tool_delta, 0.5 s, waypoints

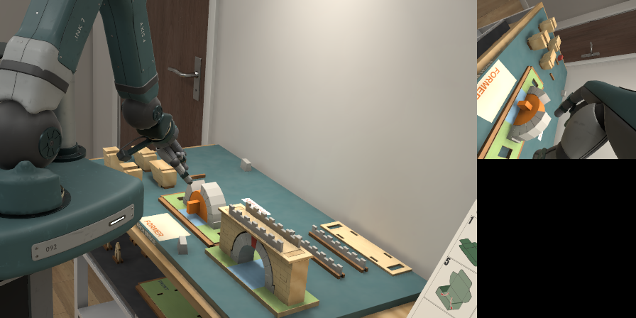R -78 548 1382, 56 82 12, -18 -2 98, 39, tips 15 10 124, 15 83 126, 7 43 74. Base. Camera 732, 2 35 94, 100 -7 0

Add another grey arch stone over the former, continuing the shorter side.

R594442581501496496499t500500500i500500500m500500500 B500500500
